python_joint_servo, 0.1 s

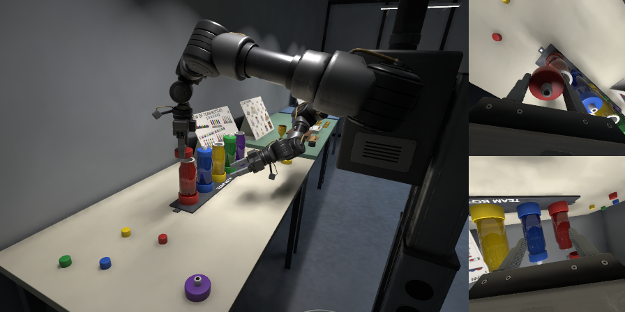R joints 62 29 -117 115 39 -55 58, 529 -41 124, 77 46 -44, -52 86 0, 84. L joints 103 5 -119 60 -72 25 -3, 642 128 228, 0 0 -100, 51 -86 0, 62. Torso joints 800. Base. Camera 67 802 537, 45 -82 -34, -87 -49 4
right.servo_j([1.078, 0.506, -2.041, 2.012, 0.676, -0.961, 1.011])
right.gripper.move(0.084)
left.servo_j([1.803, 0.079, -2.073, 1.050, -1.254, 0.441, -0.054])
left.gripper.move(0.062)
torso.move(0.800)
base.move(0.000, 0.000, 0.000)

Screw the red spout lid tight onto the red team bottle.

right.servo_j([1.081, 0.353, -1.955, 1.850, 0.533, -1.033, 1.149])
left.servo_j([1.792, 0.061, -2.060, 1.018, -1.269, 0.435, 0.430])
left.gripper.move(0.045)
